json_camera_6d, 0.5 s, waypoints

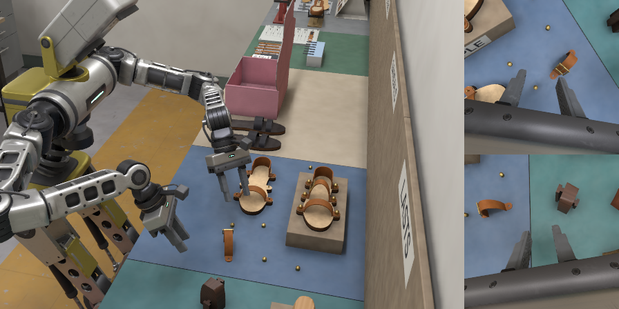R -116 202 1247, 48 76 44, -5 52 -85, 33. L 13 107 1431, 24 97 11, -85 26 -45, 48. Base. Camera 965, 2 -85 -53
{"right": {"position": [-0.116, 0.202, 1.247], "rotation": [0.878, -0.383, -0.285, -0.047, 0.524, -0.850], "gripper": 0.033}, "left": {"position": [0.013, 0.107, 1.431], "rotation": [0.463, -0.017, -0.886, -0.854, 0.260, -0.451], "gripper": 0.048}, "base": [0.000, 0.000, 0.000]}

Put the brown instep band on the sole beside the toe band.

{"right": {"position": [-0.116, 0.203, 1.246], "rotation": [0.878, -0.383, -0.285, -0.047, 0.525, -0.850], "gripper": 0.033}, "left": {"position": [-0.010, 0.171, 1.377], "rotation": [0.078, 0.034, -0.996, -0.997, 0.018, -0.078], "gripper": 0.048}, "base": [0.000, 0.000, 0.000]}
